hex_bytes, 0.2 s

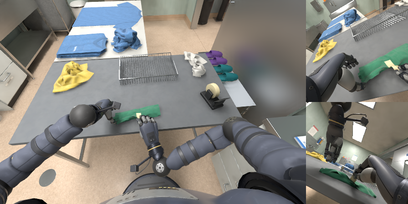R -67 548 287, -40 44 80, -9 -89 45, 0, tips 12 43 125, 19 49 125, 3 50 127, -12 47 122, -27 49 109. L -189 540 313, 20 98 5, 24 -1 -97, 62, tips 15 -8 124, 21 -85 125, 4 -85 125, -13 -86 122, -27 -84 111. Base. Head -6 54. Camera 1437, 0 81 58, 100 0 0

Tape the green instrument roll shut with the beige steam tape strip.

800800800800800800FFF8008008008008008008008008008008008008008008007FB7C480180080080059A80080080080080080080080080080080080080A826800800800800800800
